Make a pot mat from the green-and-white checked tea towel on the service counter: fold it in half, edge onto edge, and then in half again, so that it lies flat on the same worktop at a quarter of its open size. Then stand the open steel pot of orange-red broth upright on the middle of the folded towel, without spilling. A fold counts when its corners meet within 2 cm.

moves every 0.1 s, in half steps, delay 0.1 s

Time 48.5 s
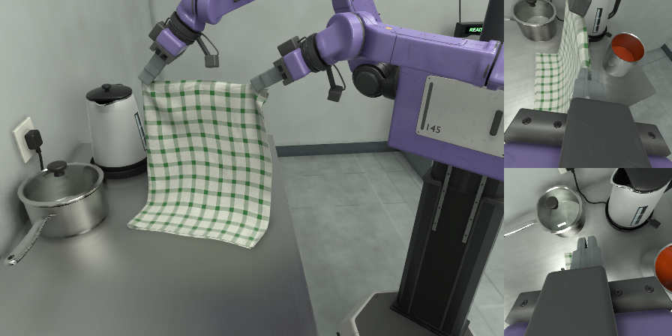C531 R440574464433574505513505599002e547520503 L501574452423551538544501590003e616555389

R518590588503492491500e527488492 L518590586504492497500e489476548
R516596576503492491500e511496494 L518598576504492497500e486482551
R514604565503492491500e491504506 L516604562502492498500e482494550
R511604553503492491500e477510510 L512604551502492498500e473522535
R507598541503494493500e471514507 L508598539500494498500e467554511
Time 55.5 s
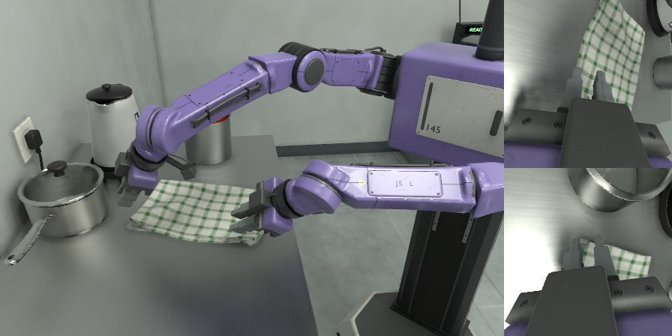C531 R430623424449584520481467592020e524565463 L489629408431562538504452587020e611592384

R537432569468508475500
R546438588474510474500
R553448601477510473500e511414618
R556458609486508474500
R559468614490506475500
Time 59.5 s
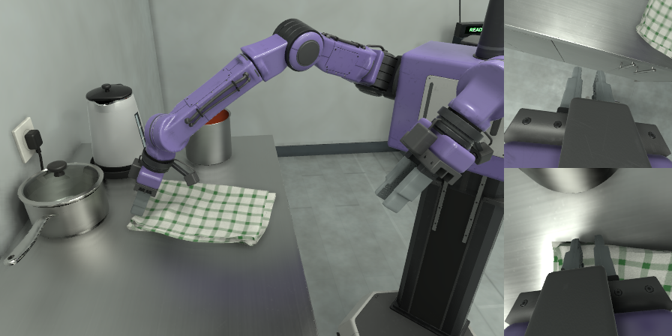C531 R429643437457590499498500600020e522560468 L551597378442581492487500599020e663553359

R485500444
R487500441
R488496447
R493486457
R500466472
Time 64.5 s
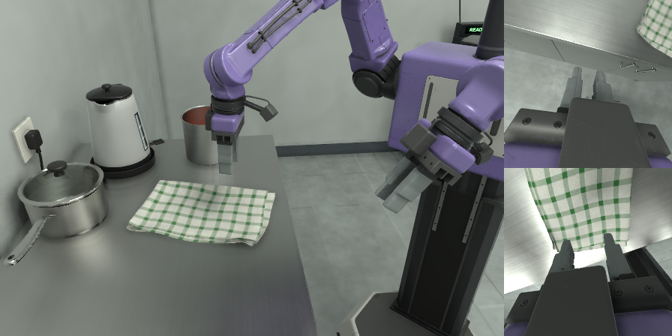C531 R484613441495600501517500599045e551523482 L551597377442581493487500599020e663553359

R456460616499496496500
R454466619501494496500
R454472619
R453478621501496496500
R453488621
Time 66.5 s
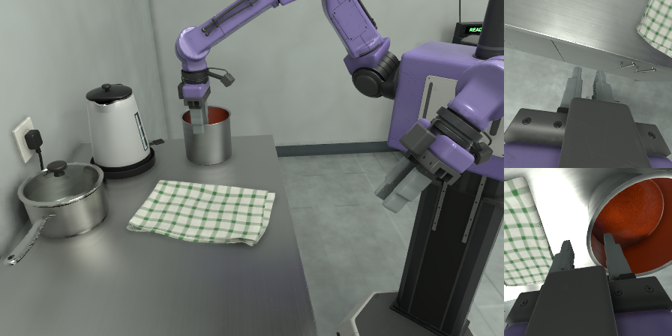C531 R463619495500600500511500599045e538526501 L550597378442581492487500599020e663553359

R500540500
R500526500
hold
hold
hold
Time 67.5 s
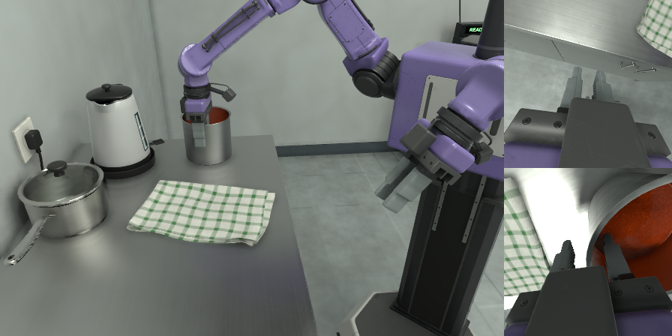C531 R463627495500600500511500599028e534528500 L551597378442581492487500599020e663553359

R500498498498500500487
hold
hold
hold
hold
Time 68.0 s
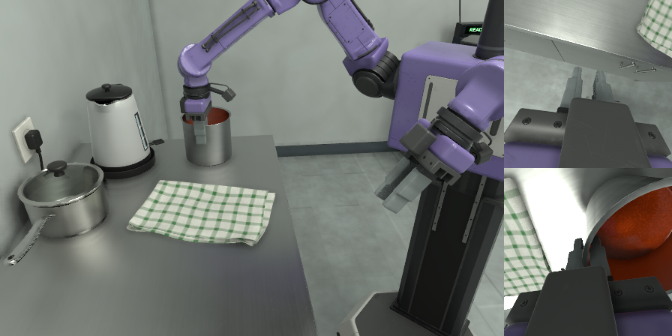C531 R463627495500600501511499599011e534528500 L551597378442581492487500599020e663553359

hold
R502498498
R502492498502502500500
R502478498508502501500
R501460492514502500500
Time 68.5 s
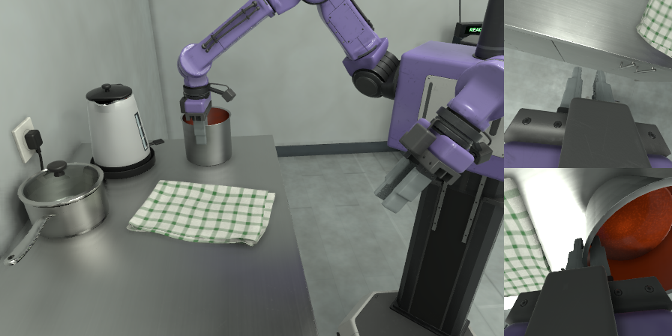C531 R463627495501600501511499599011e534528500 L550597378442581492487500599020e663553359

R501442482516500499500
R504438463514498498500
R507444440
R507450420
R509462403
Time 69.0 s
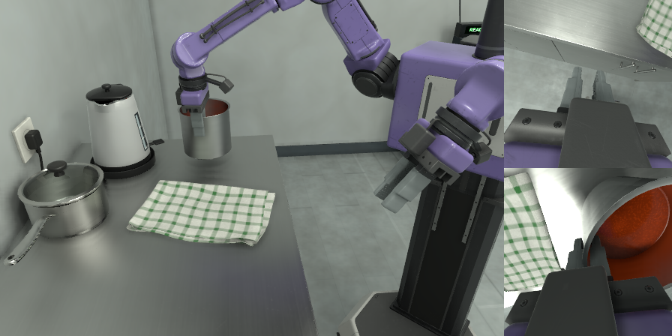C531 R463617487502600508511492599011e538527493 L550597378442581492487500599020e663553359

R508472395
R509484393
R509488391504500501500
R509490393
R509494393
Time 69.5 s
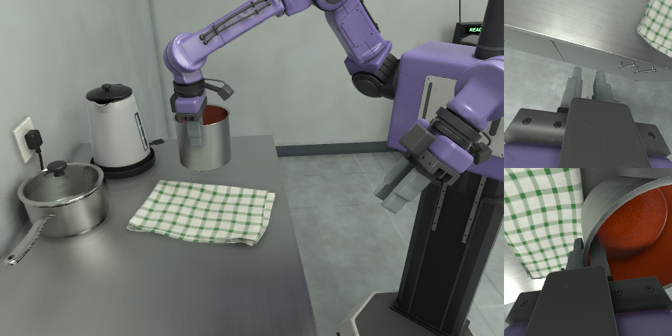C531 R465614461502600509512491599011e539530481 L550597377442581492487500599020e663553359

R509496393
R510498395
R510500395
R510508399
R509516407
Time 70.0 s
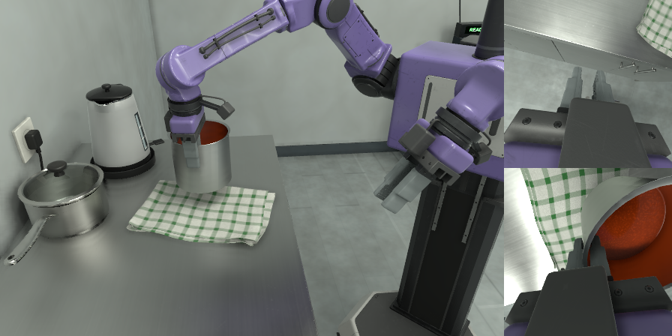C531 R466615440502600509512491599011e538536472 L550597377442581492487500599020e663553359

R509528428
R507536452
R506540475
R505534491
R504520501
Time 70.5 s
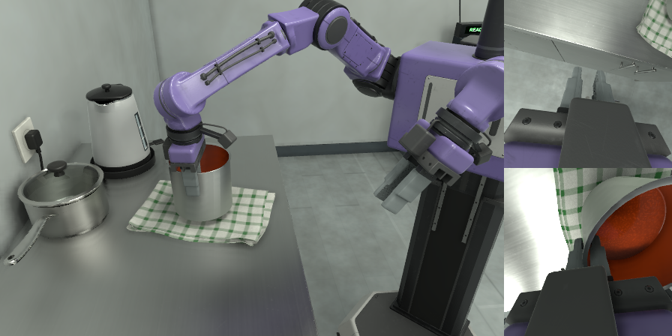C531 R467624426501600508511492599011e536544464 L550597377442581492487500599020e663553359

R505506503
hold
hold
R503494504
hold
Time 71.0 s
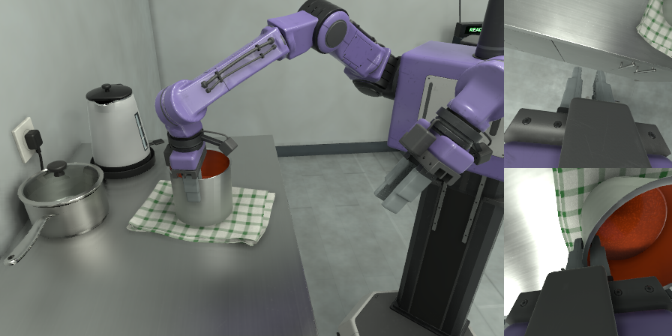C531 R467626426501600509511491599011e535546463 L550597377442581492487500599020e663553359

R503500504504500499534
hold
hold
hold
R500492500
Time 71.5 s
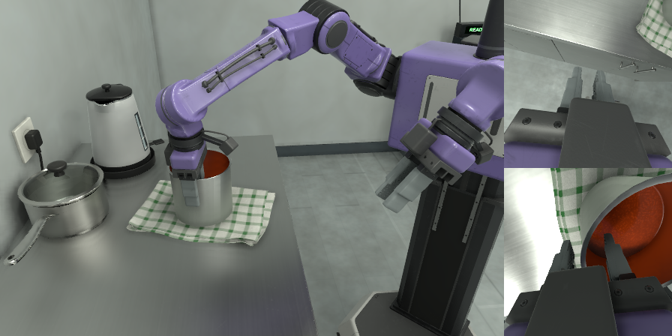C531 R467626427501599510511490599045e535546463 L551597378442581492487500599020e663553359

R500470500500500500500
R502442500498500500500
R504418501496500501500
R507402505494500501500
R512396510494500501500
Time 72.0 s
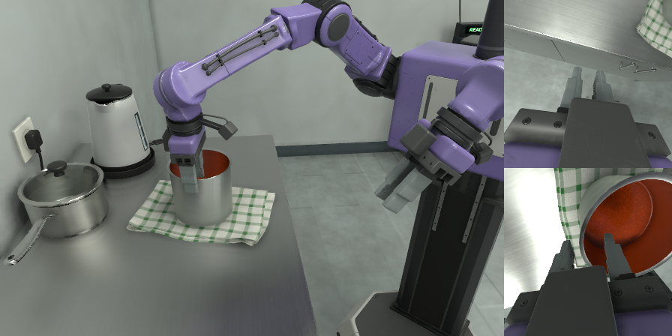C531 R467616427501600509511491599045e536543465 L551597377442581492487500599020e663553359

R525398518494500501500
R541406530
R562422543496500501500
R576440555496500499500
R584456559494500499500
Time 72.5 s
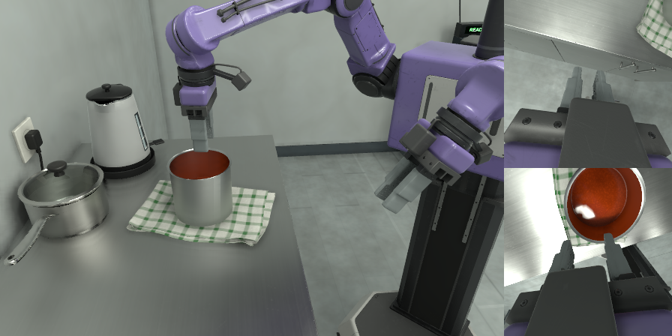C531 R475595432500600504511496599045e545530472 L550597377442581493487500599020e663553359

R587470563
R582478560496500501500e588452547
R575484553
R555490540498500498500
R532496521
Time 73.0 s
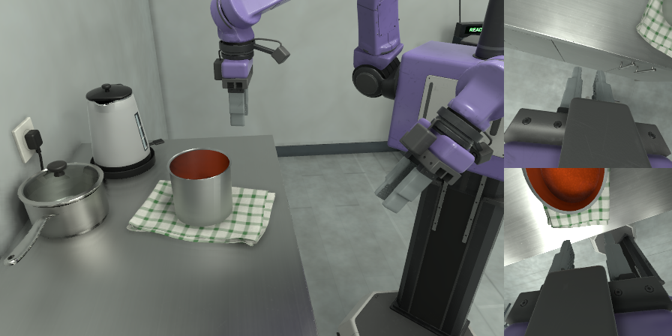C531 R493589445499600501511500599045e564517484 L551597378442581493487500599020e663553359

hold
hold
R500502500500500500500
hold
hold
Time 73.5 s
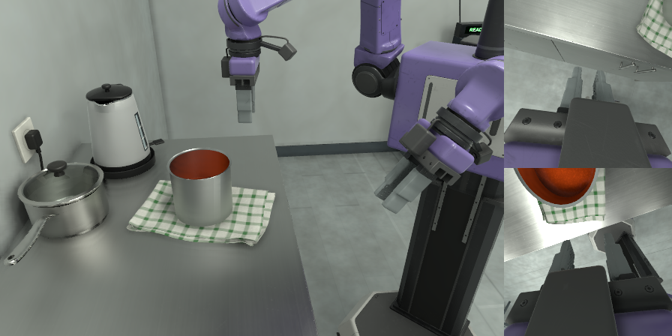C531 R496589447500600500511500599045e568516486 L550597377442581492487500599020e663553359

hold
hold
hold
hold
hold
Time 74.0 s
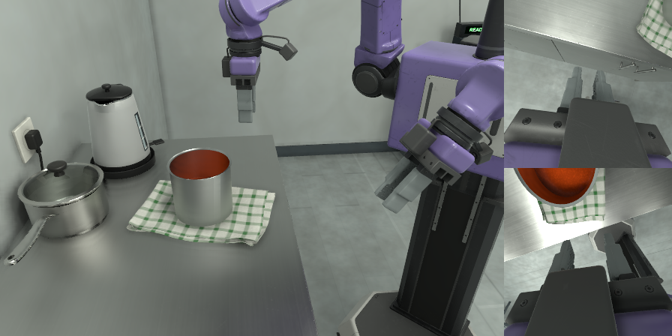C531 R496589447500600500511500599045e568516486 L550597377442581492487500599020e663553359

hold
hold
hold
hold
hold
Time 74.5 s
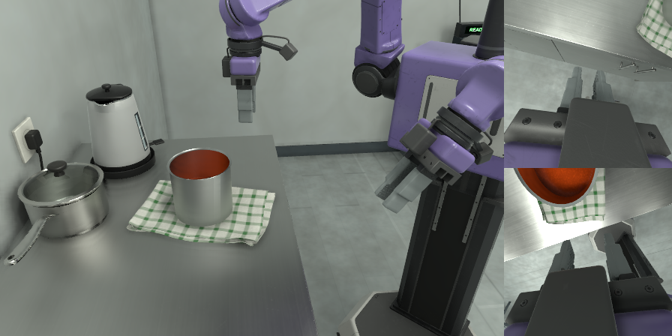C531 R496589447500600500511500599045e568516486 L551597378442581492487500599020e663553359

hold
hold
hold
hold
hold
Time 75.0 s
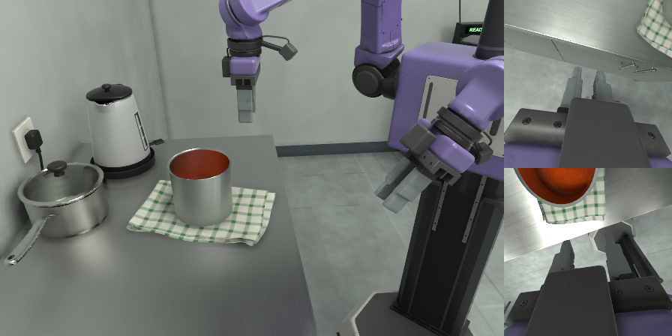C531 R496589447500600500511500599045e568516486 L551597378442581492487500599020e663553359

done
